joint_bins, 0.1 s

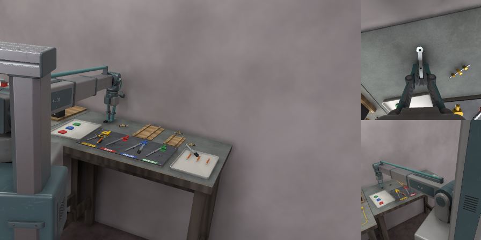R joints 15 86 207 207 0 -86 19, 891 -221 23, -1 0 -100, -55 -84 0, 10. Torso joints 606. Base. Camera -797 -334 607, 94 -16 -31, -12 -98 13

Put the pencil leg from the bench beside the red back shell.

129 130 124 124 128 126 125 21 128 128 128 128
